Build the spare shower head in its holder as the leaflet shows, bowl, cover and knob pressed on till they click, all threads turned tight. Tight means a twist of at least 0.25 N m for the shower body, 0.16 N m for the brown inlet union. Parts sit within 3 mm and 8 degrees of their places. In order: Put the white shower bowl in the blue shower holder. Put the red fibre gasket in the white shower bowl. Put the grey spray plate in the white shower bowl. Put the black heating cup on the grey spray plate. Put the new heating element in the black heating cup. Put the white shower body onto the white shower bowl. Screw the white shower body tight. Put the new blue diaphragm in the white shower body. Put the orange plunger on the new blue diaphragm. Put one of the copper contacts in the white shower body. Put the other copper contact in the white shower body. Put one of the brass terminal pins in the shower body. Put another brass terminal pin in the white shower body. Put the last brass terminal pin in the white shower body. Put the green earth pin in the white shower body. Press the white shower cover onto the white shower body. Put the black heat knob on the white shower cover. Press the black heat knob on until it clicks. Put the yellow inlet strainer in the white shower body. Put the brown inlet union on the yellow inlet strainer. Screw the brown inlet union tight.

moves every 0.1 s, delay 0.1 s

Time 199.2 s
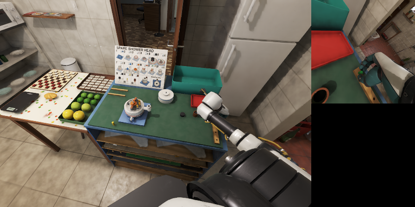C547 R594663372500600500595500533017t515531624i524563625m507563625r490540566l478539560e592608285

hold
hold
hold
Rt500504500i499496500m500496500
hold
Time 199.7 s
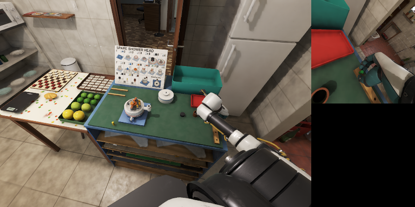C547 R594664372500600500595500533017t515531624i524563625m507563625r490540566l478539560e591608284

Rm500496500
Rt500504500i500496500m500495500
hold
Rt500503500i500496500m500495500
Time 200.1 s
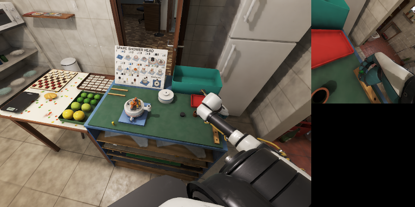C547 R594664372500600500595500533008t515535624i523559625m507558625r490540566l478539560e591608284

Rt500499500i500496500m499500500
Rt499500500i500499500m500499500
Rt500505499m500498499r500501499l501500499
Rt500508498i499500499m500497499r500500497l501500497
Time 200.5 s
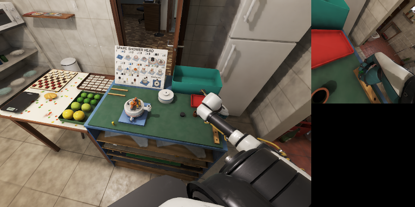C547 R594664372500600500595500533006t515535625i524556625m506556625r490540566l478539560e591608284

R499491499t501506498
R499479500500499499500i499498499r500500497
R492467501500497499500i500497499m500497498r500500497l500500498
R479460502500495500500l500500498
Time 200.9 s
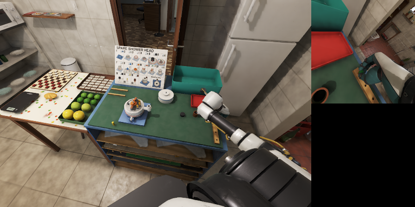C547 R594660372500600501594499533004t516538624i523557625m506555625r490540563l479539557e594605285

R464459503500492500500t500505498r500500497l500500498
R452463505500488500500t500506498i499497499l500501498
R444470506500485500500t500507498i499496499m499497499r500501497l501501498
R439476507499482500500l501501498
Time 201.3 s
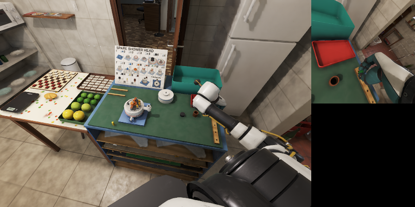C547 R581644373500600501590499544003t516538624i524557625m507555625r491540560l479539555e593604288

R437481507500478500500l500501498
R437485507500475499500r499501498
R437487507501472499500
R437488507501469500500t500505498r499501499l500501499
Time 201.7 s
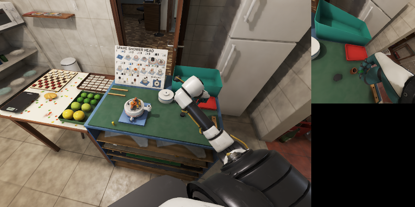C547 R558636376500600501575499566002t515538624i524557625m506554625r491541558l479541553e569620291

R439490506501468500500t500506498i499495498r500501499
R439492506501467500500
R439493506501467500500r500501499
R439494506501467500500r500501499
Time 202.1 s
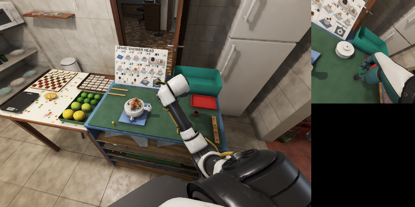C547 R528632380501600502531498595002t515538623i524556625m506554625r490542556l478542551e546626292

R437496506501468500500
R437497506501471501500
R436498506500475501500
R436499506500479500500
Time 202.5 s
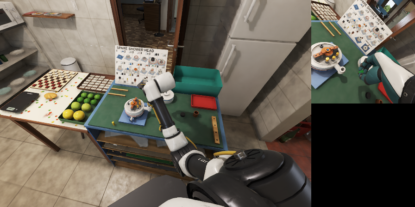C547 R502630383500600503485497599002t515538623i524556625m506554625r490543556l478542551e527625294

R437501506501483500500
R438502506501486501500
R441506505501489501500
R448510504501491501500
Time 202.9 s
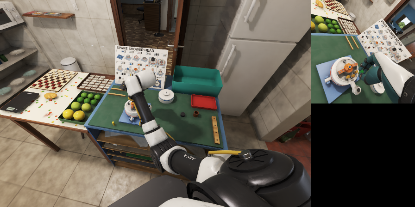C547 R475631386499600503459497591002t515538623i524556625m506554625r490543556l478542551e508618296

R464516502500495501500
R484520501500498501500
R498517499
R502508499t501505499m501499500
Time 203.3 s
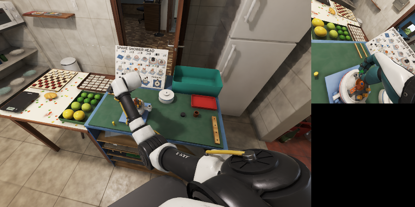C547 R459638388498600503451497587002t515538623i524556625m506554625r490543556l478542551e501614296

Rt501503500i499497499r500500501
Rr500500502l500499501
R499499498t501504499
hold
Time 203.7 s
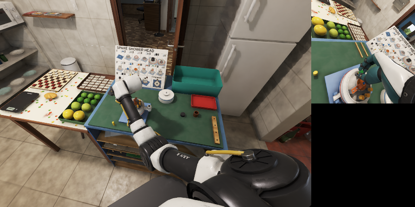C547 R459640388498600503451496587003t515537624i524556625m506554625r490543556l478542551e501615295

hold
R501499498
R501499497
hold
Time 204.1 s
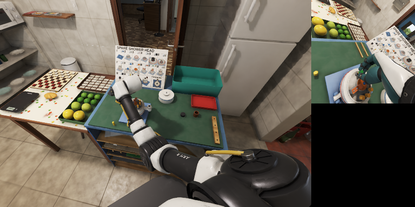C547 R459640388498600503451496587003t515538624i524556625m507554625r490543558l478541552e501615295

hold
hold
R500499500500500499500
R500500501
R500500502500500499500
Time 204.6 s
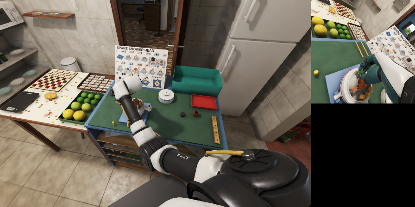C547 R459641388498600503451497587003t515538624i524556625m507554625r490543558l478541552e501615295

R500500501
hold
hold
hold
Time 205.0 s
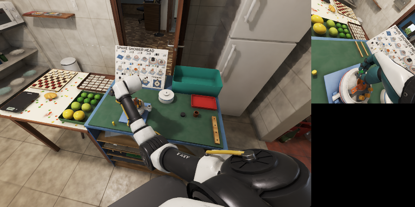C547 R459641388499600503451497587003t515538624i524556625m507554625r490543558l478541552e501614296

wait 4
R500498499
hold
R500499499
R500501499
R500502499
R499501499
R499501498
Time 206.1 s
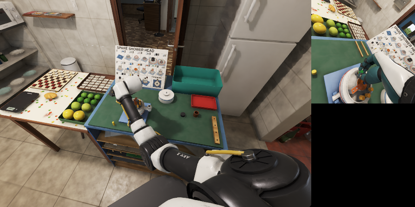C547 R460642389499600503451497587003t515538624i524556625m507554625r490543558l478541552e501615296

R499502498
R500502499
R500502499
R500503499
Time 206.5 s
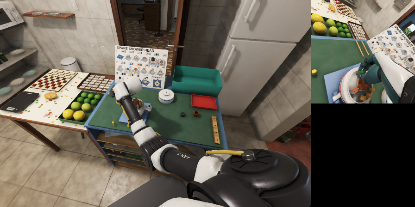C547 R459644389499600503451497587003t515538624i524556625m507554625r490543558l478541552e502615296

R500503498
R500501498
R499500499
hold
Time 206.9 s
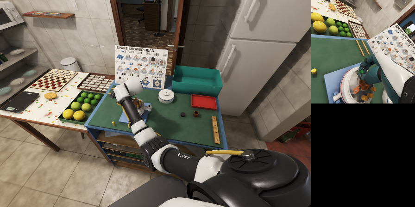C547 R460645389499600503451497587003t515538624i524556625m507554625r490543558l478541552e502615295

R500498499t501505499i499496499l501500501
Rt502506498l501500500
Rt501507498i499495498
hold
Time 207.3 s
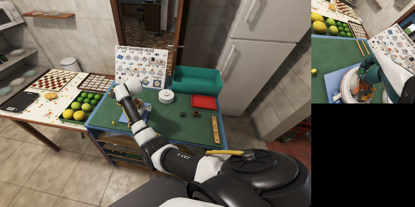C547 R459645389499600503451497587002t516538624i524556625m507554625r490543558l479541553e502615295

hold
hold
Rt501505499i499496499r500500499
Rt500502500i500498500
